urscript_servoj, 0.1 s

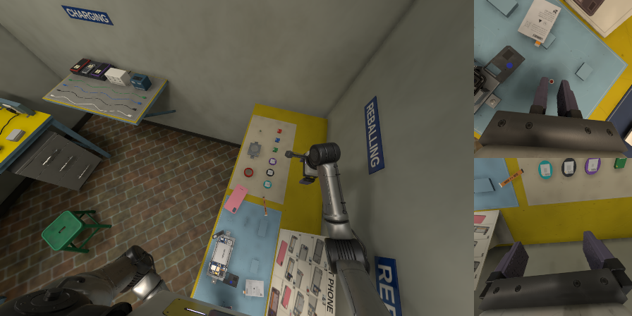R joints 28 16 -20 90 25 -110 109, 537 -224 1140, 1 1 -100, 100 3 1, 94. L joints 4 20 -123 96 -41 -61 -109, -76 -10 921, 25 -52 -82, -90 -44 0, 19. Torso joints 670. Base. Camera 221 13 1798, 43 10 -90, 22 -98 0
servoj([0.4919, 0.2723, -0.3503, 1.5712, 0.4331, -1.9280, 1.9066]) # right
rq_move(0) # right
servoj([0.0746, 0.3527, -2.1410, 1.6786, -0.7167, -1.0704, -1.9095]) # left
rq_move(203) # left
set_torso([0.670])
set_base([0.000, 0.000, 0.0000])

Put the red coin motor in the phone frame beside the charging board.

servoj([0.0755, 0.3069, -2.1230, 1.5953, -0.6977, -1.0250, -1.8914]) # left
